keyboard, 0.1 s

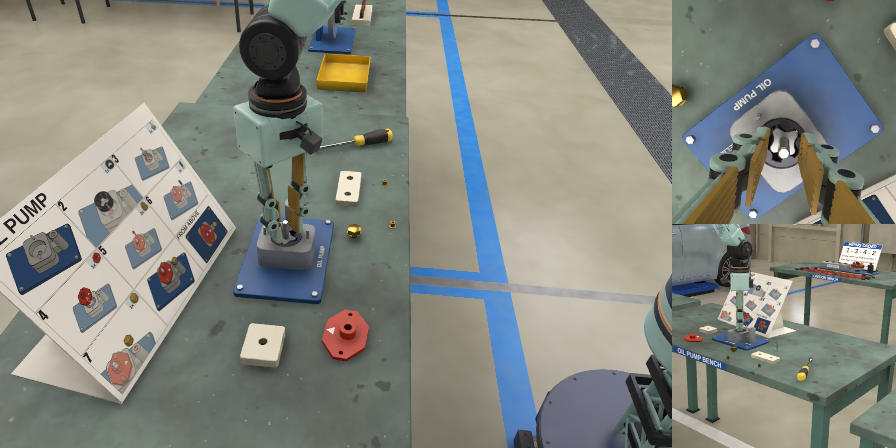R -82 602 741, 0 100 0, -78 0 -63, 34. Camera 691, 1 63 78, 100 -2 0

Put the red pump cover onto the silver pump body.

> z16
